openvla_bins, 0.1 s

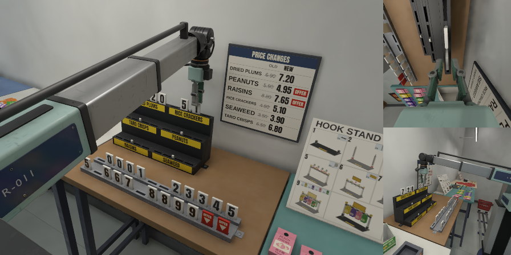R 21 -101 1001, -5 88 46, 50 -38 78, 20. Base. Camera 612, 5 -88 -46

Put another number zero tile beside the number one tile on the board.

121 126 122 128 128 128 53 128 128 128
